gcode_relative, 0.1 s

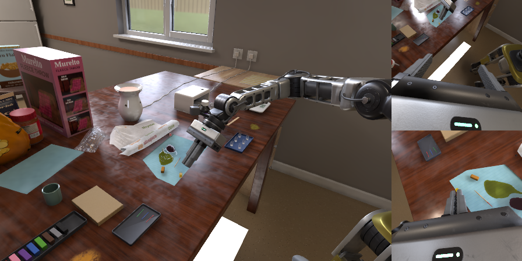R 473 -379 45, 61 31 -73, 45 -89 0, 3. L 418 88 251, -12 -78 -62, -96 25 -12, 110. Camera 601 158 447, -23 -85 -47, -97 23 6

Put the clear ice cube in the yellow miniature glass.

T1 G91 G1 X5.2 Y2.8 Z-2.0 A0.0 B0.0 C0.0 S5.0
